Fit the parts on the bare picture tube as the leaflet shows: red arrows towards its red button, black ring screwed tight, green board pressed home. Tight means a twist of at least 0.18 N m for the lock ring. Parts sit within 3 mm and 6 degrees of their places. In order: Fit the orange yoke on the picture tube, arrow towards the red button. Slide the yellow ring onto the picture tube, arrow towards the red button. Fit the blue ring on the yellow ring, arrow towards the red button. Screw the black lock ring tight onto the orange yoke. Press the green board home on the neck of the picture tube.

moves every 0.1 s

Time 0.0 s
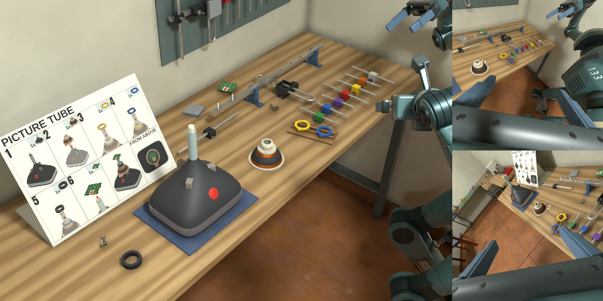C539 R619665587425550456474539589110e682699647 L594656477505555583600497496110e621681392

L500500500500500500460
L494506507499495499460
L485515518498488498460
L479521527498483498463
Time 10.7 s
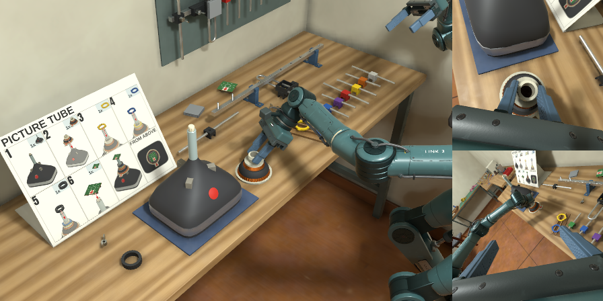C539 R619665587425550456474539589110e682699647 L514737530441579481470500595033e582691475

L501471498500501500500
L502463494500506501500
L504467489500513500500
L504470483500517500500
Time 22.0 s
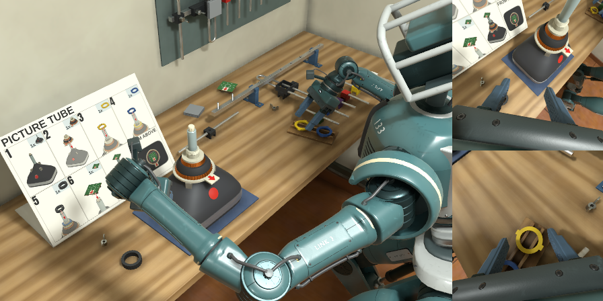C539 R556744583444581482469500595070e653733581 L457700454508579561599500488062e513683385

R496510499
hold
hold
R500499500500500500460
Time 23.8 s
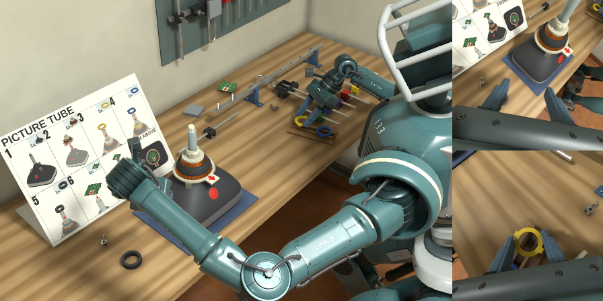C539 R555739582444581482470500595047e651732583 L457700454508579561599500488062e513683385

R481465479500502500500
R472467471500502500500e454495516
R468471467500503500500e445497510
R466472465500503500500e441495507
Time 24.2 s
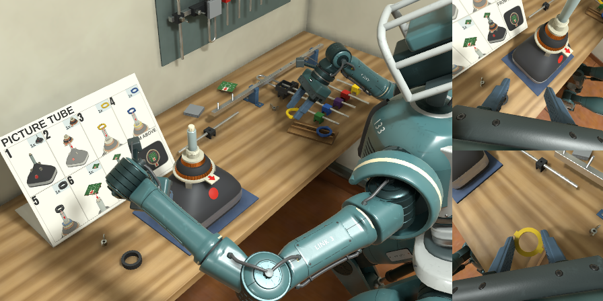C539 R545726571444581484473500596047e633729590 L457700454508579561599500488062e513683385

R467472465500503500500e443485509
R467472465500503500500e446477510
R466472464500503501500e447469510
R466472464499503501500e447467504
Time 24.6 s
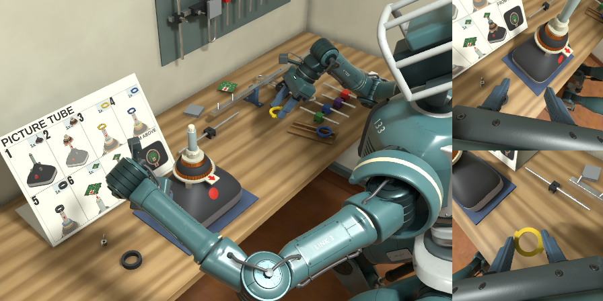C539 R531714556443581488478499597047e609720593 L457700454508579561599500488062e513683385

R467472465499503500500e448466498
R467472464500503500500e450464494
R466472464500503501500e452461489 L500500500
R466472464500503501500e456460486
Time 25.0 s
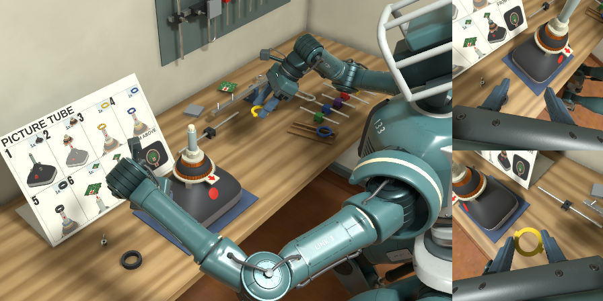C539 R517703541443581490482499598047e587704591 L457700454508579561599500488062e513683385

R467472465e459464480
R467472465500502500500
R466472465499503500500
R467473465500504501500
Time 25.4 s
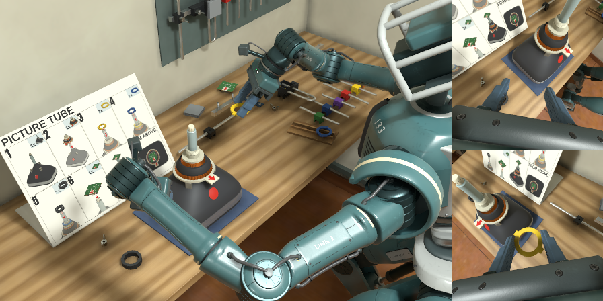C539 R503691526443582493486499599047e570690579 L457700454508579561599500488062e513683385

R467473465500503501500
R466475464500503501500
R464478462500503501500
R463484462500503501500
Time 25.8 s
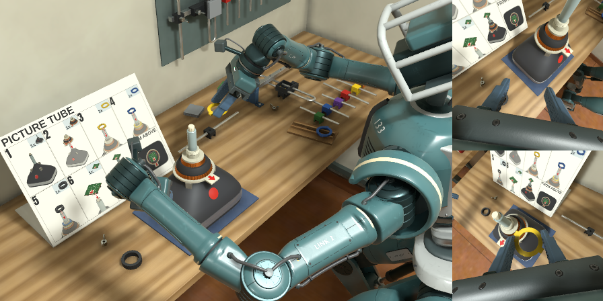C539 R488681511443582496491499600047e558677562 L457700454508579561599500488062e513683385

R464488463500503501500
R470493469
R478497477500501501500
R487499488499501501500
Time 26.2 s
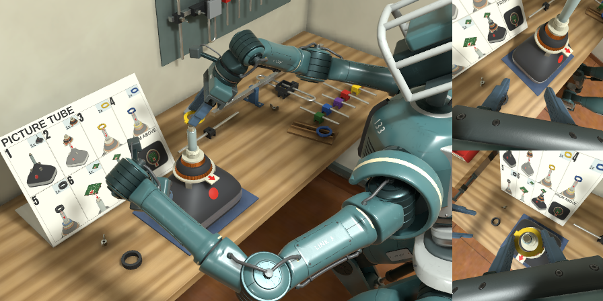C539 R476677498442582498495498600047e553669545 L457700454508579561599500488062e513683385

R492500494
R497500498
hold
hold
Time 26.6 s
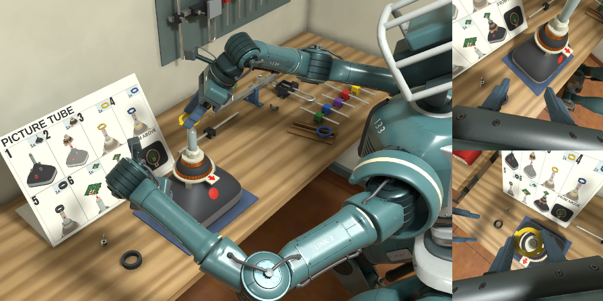C539 R474677496442581498495499600047e553668543 L457700454508579561599500488062e513683385

hold
R501513502500499499500
R502525504500497499500
R502536504e501529513
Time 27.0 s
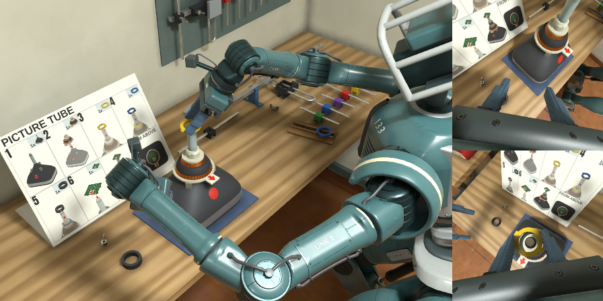C539 R474684497442582497493499600047e553672545 L457700454508579561599500488062e513683385

R501538502
R500536500
R500528500
R500522500
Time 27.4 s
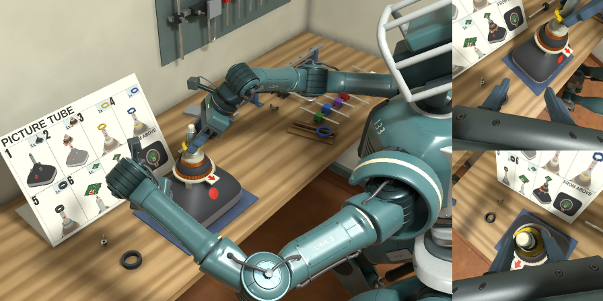C539 R475698497442582496493499600047e554682549 L457700454508579561599500488062e513683385

R500516500
R500515500
R500514501500500500523
R500509500
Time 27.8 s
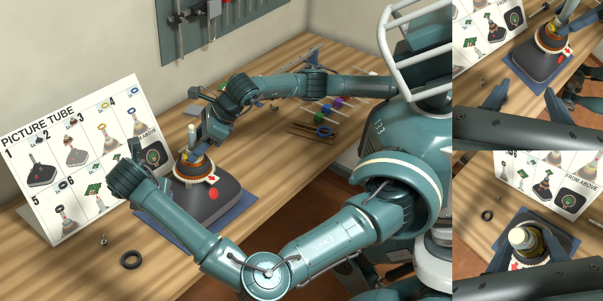C539 R475704497442582496493499600058e554686550 L457700454508579561599500488062e513683385

hold
hold
hold
hold
R513492501
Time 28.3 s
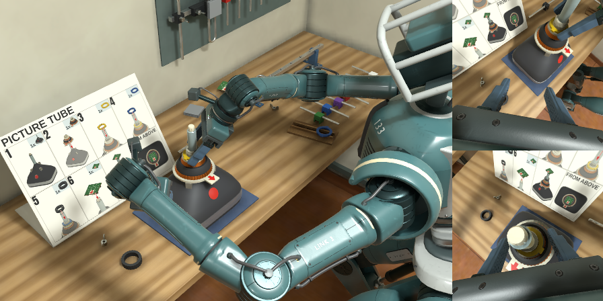C539 R475704497442582496493499600070e554687550 L457700454508579561599500488062e513683385

R527485502
R537483506500498500500
R539488510500496500500
R539499520500494499500e515516531
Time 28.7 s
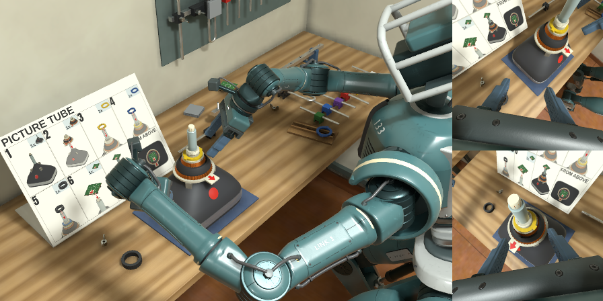C539 R488698499442581495490499599070e557687558 L457700454508579561599500488062e513683385

R539508530500491499500e522521539
R539514535500490499500
R539515536500489499500
R539516535500489499500
